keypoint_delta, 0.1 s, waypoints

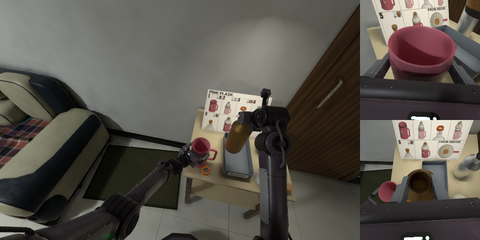R 281 481 432, 7 76 64, 99 0 -10, 42. L 114 765 458, 68 31 66, 70 0 -72, 105. Base. Camera 904, 0 74 67, 100 0 0

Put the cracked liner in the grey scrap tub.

R544577491524500502506500493 L500500499493498510507499493 B500500500
